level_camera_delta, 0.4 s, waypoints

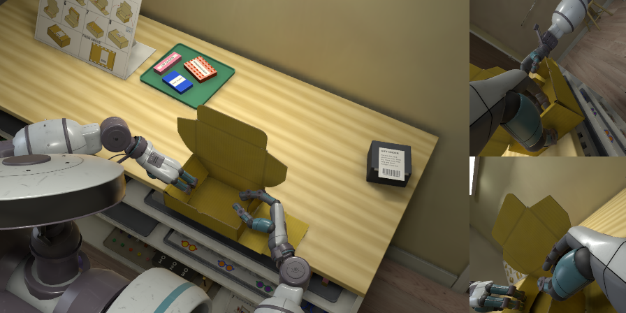R 55 1303 877, -85 10 51, 49 -19 85, 17, tips 27 43 152, 30 79 154, 7 82 154. L -127 1335 959, 33 92 20, -85 20 49, 38, tips 21 -29 152, 30 -90 154, 6 -86 154. Base. Camera 2206, 2 78 63, 100 -3 0

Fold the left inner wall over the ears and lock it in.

R500508500500500502506t494494501i500500500m499501500 L497505502507500514493t501496500i500504500m500503500 B500500500
